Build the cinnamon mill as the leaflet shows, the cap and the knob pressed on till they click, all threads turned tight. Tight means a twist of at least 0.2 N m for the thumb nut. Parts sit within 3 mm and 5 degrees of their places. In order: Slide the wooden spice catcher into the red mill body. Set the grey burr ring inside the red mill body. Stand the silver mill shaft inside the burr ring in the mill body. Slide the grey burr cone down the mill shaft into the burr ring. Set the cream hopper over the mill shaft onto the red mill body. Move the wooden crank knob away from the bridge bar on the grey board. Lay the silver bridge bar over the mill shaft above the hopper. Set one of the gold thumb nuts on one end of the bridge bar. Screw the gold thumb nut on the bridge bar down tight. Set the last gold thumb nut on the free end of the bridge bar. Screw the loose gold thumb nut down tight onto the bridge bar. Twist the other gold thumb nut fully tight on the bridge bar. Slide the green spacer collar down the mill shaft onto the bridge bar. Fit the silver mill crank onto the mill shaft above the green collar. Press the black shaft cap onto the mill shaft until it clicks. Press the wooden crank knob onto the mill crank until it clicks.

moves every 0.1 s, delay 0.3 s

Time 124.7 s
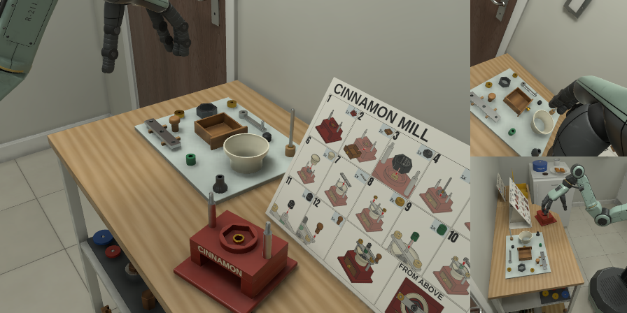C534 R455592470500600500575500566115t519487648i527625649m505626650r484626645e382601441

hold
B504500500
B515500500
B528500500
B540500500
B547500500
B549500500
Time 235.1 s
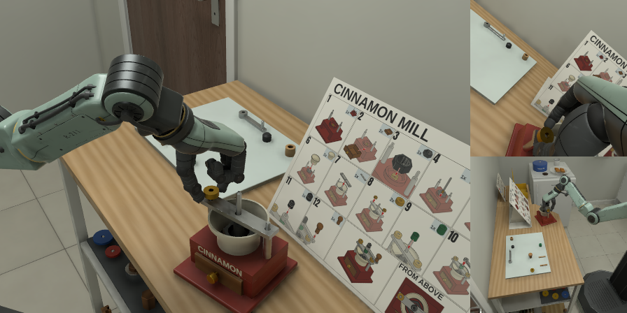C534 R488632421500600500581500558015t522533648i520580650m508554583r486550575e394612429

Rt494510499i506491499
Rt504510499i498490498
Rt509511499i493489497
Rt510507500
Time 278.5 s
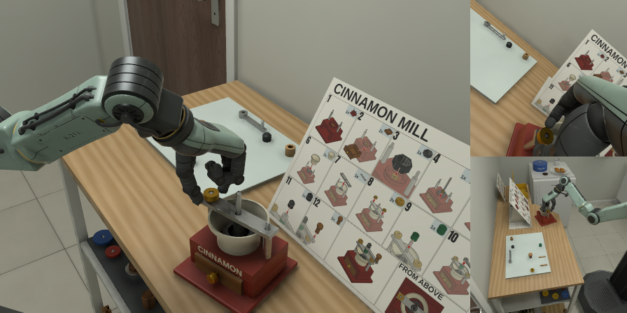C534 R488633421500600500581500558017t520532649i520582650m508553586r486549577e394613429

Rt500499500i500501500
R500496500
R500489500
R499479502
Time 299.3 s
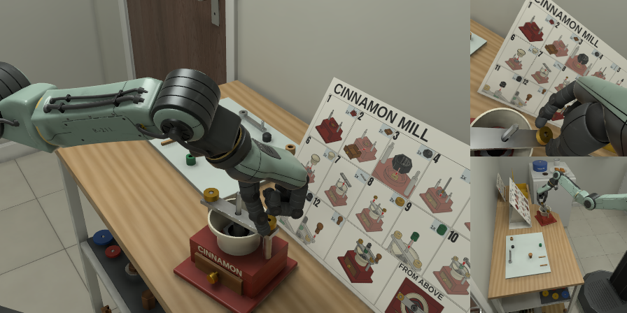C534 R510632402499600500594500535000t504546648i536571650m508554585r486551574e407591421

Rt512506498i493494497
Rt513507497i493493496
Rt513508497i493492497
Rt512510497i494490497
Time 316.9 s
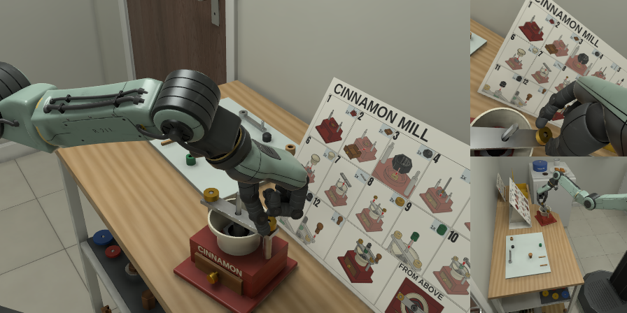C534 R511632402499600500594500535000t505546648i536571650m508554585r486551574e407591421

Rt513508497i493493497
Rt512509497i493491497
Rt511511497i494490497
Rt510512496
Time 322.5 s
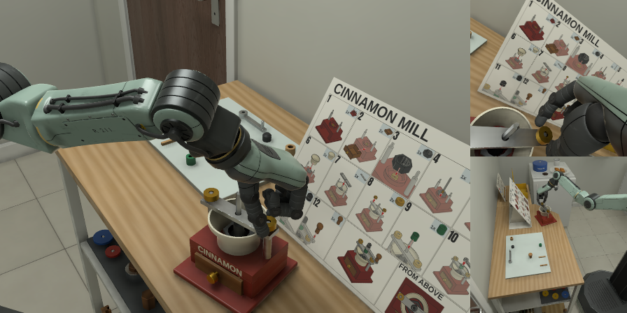C534 R510632402499600500594501535000t504545648i538572650m508554585r486551574e407591421

Rt511506498i494493497
Rt512507498i493493497
R500500500t512507497i493492497
Rt512509497i493491497
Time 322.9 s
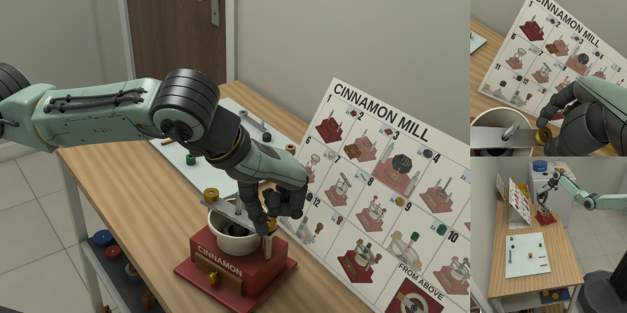C534 R510632402500600500594501535000t507544649i534573650m508554585r486551574e407591421

Rt511510496i494490497
Rt510511496i496489497
Rt505500500i497500500
Rt502498500i498503500
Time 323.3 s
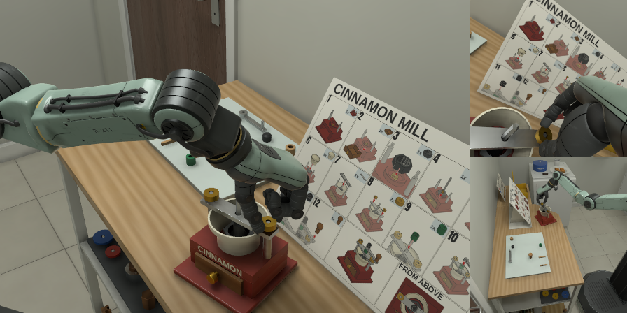C534 R511632402500600500594501535007t515539649i526578650m508554585r486551574e407591421

Rt501496500i499504500
Rt498497499i501503499
Rt492499499i508501499
Rt485503500i514497500
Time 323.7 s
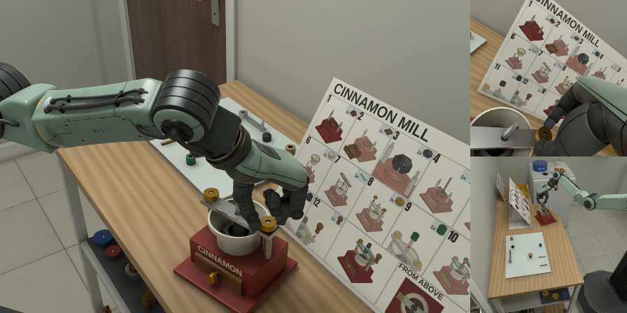C534 R511632402500600500594501535011t521537649i520580651m508554585r486551574e407591421

Rt483507500i515493500
Rt489509500i510491500
Rt499510500i502491499
R500500500t507511499i496489498
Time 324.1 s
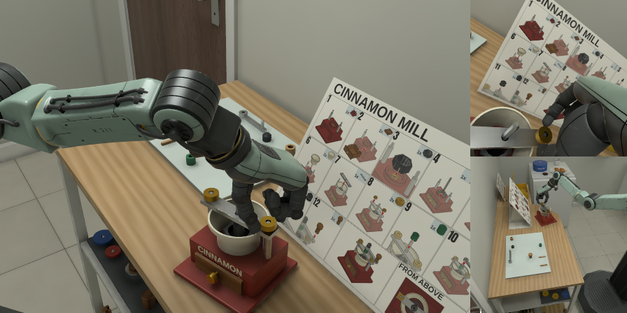C534 R510632402499600500594501535013t513535648i529582650m508554585r486551574e407591421

Rt509511498i494489497
Rt509506499i495493498
Rt510506500i495493498
Rt510506499i494494497
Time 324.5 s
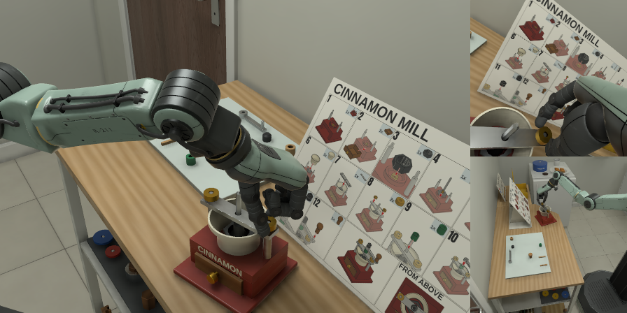C534 R511632402499600500594501535000t505546648i537571650m508554585r486551574e407591421

Rt511506498i493493497
Rt513507497i493493497
Rt513508497i493492497
Rt512510497i494491497
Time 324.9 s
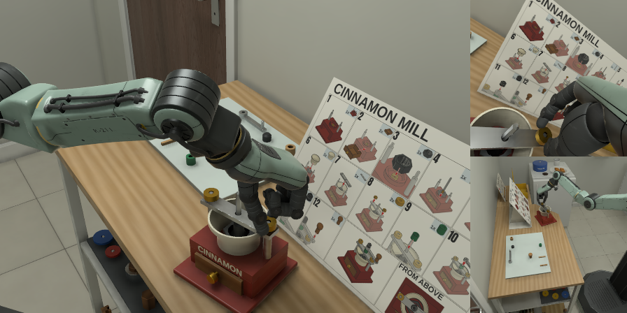C534 R511632402500600500594501535001t507544649i534573650m508554585r486551574e407591421

Rt510511496i495489497
Rt509512496
Rt504499500i498501500
Rt502496500i499504500
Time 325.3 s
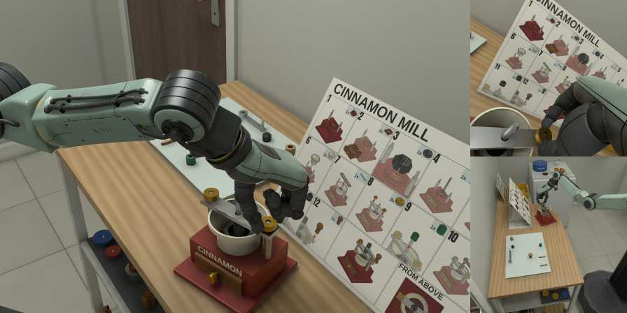C534 R511632402500600500594501535008t516539649i524578650m508554585r486551574e407591421

Rt500496500
Rt494497499i505502499
Rt487501500i512498500
Rt483507500i516494500
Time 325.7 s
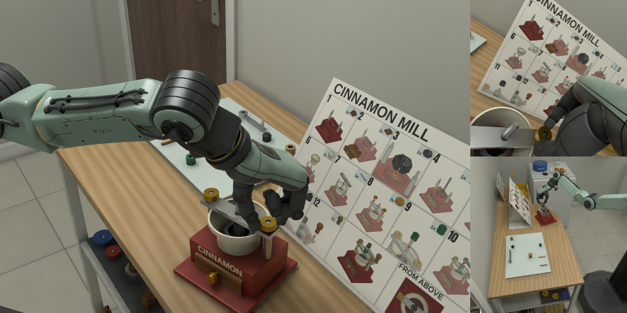C534 R511632402500600500594501535012t522536649i520581650m508554585r486551574e407591421

Rt486509500i513492500
Rt495510499i505492499
Rt504510499i498490498
Rt509511499i494489498
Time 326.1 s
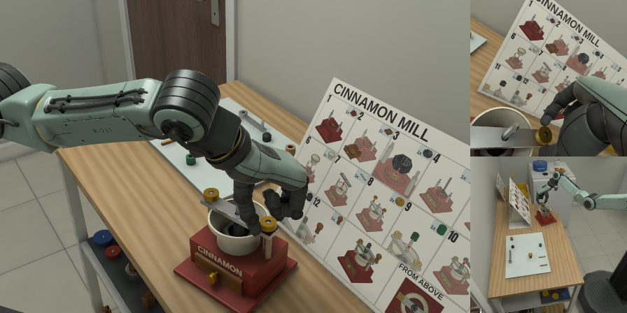C534 R511632402499600500594501535011t509536649i533580650m508554585r486551574e407591421

Rt510507500
Ri495493498
Rt510506499i494493497
Rt511506498i494494497
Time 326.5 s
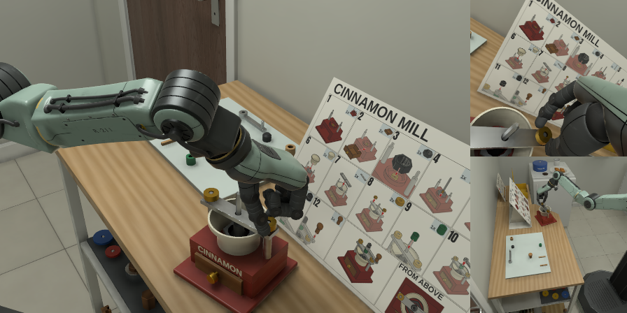C534 R511632402499600500594501535000t505546648i537571649m508554585r486551574e407591421

Rt512506497i493493496
Rt513507497i493492497
Rt513509497i493491497
Rt512511497i494490497
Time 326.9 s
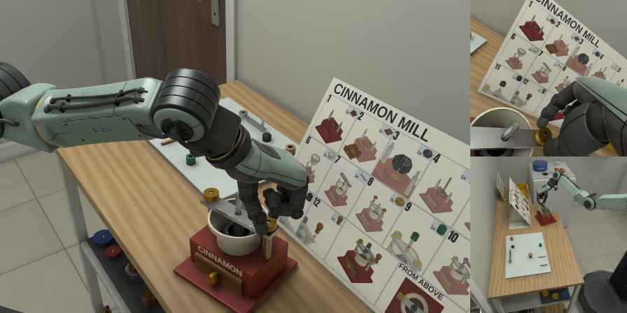C534 R511632402500600500594501535002t508543649i533574650m508554585r486551574e407591421

Rt510512496
Rt505500499i497500500
Rt502497499i499503500
Rt501496500i499504500
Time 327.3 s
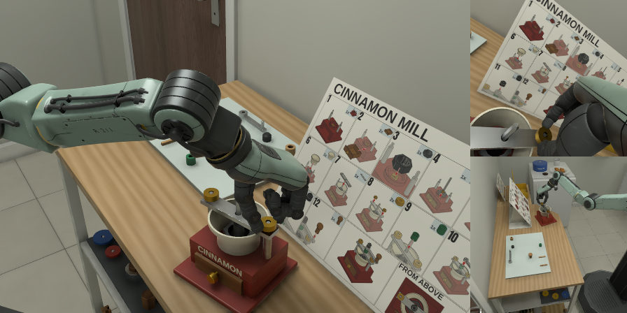C534 R511632402500600500594501535008t517538649i523579650m508554585r486551574e407591421

Rt497497500i502503500
Rt490499500i509500500
Rt483504500i515495500
Rt483508500i515492500
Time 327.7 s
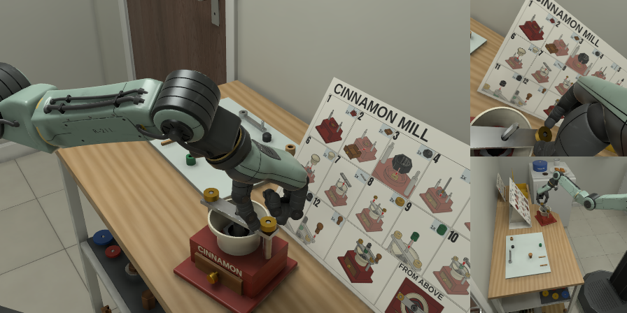C534 R510632402500600500594501535013t522536648i520582650m508554585r486551574e407591421

Rt491509500i508492499
Rt501510499i500491498
Rt508512499i495489498
Rt509511499i494489498
